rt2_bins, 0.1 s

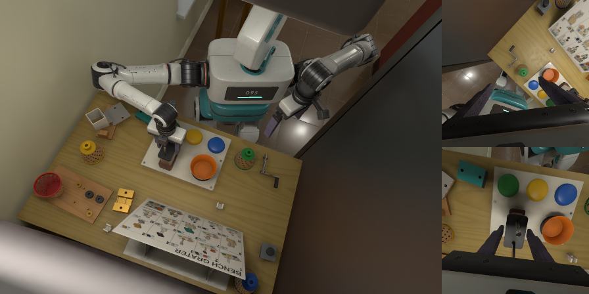R 311 -330 121, 0 0 -100, 41 91 0, 64. L 340 60 359, 0 0 -100, 50 -87 0, 128. Base. Camera 769 -301 1171, -39 16 -91, 9 99 13

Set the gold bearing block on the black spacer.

0 128 128 137 128 128 128 128 128 128 128 128 128 128 0 128 128 128
